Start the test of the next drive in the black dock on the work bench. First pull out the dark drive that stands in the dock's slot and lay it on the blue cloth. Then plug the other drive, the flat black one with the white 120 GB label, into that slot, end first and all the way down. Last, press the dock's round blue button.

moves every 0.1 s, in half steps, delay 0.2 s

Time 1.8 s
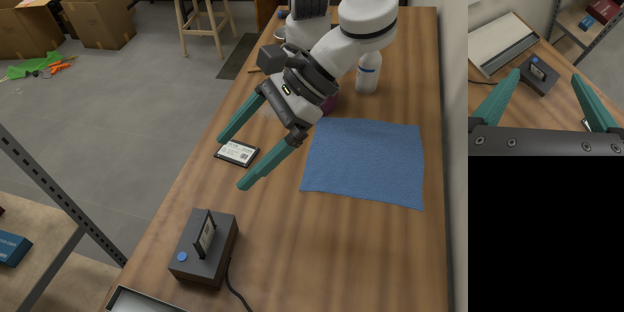C548 R483590327427566485470489595080

R485554474494534506500
R485556479494536506500
R484558483493534507500
R485560486493534507500
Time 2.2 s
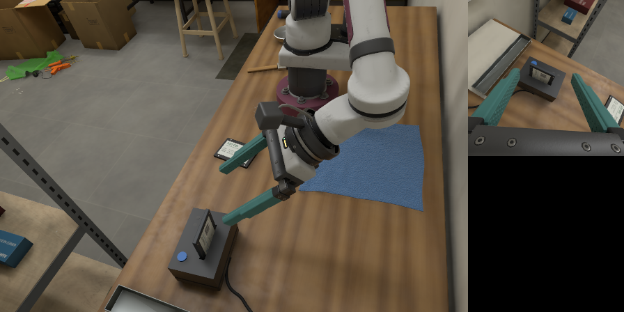C548 R479601321422562502496492600080

R486560492493532507500
R487552494494526506500
R490538496495518504500
R495522497496510502500
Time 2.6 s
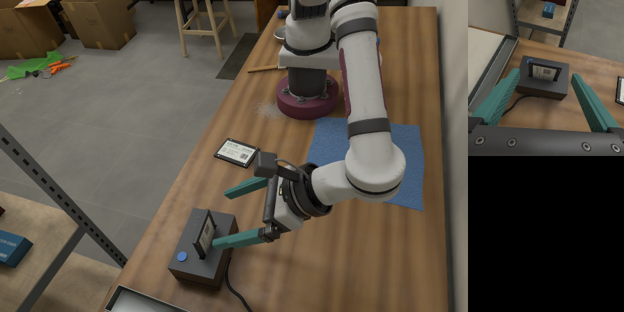C548 R476614319421558519522497598080

R498510499
hold
hold
R500502500500500500500
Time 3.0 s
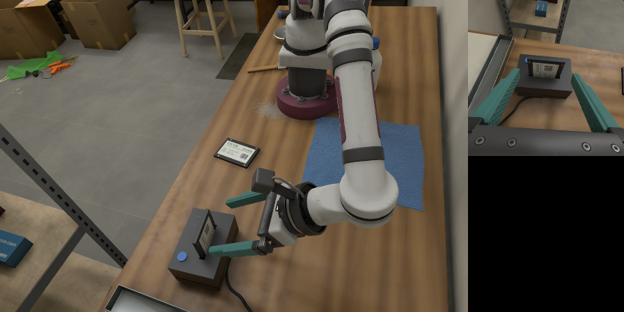C548 R475618318422557524528499596080

R493512503
R485524505
R478534505498500499500
R474536508
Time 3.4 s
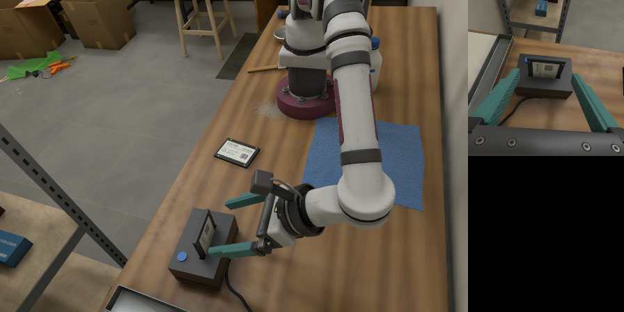C548 R474620319421557524528500596080

R475530506
R478522505
R481518505
R485514505
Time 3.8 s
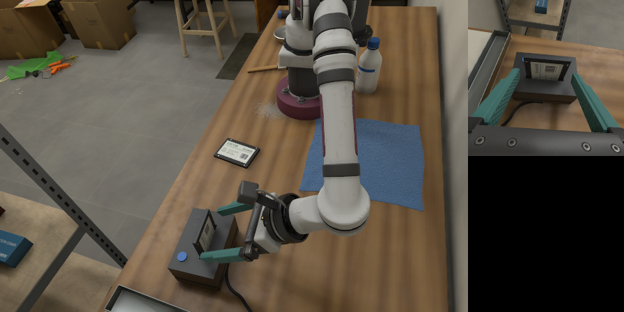C548 R469627320422558523529500596080

R491508504
hold
hold
R500500500500500500460
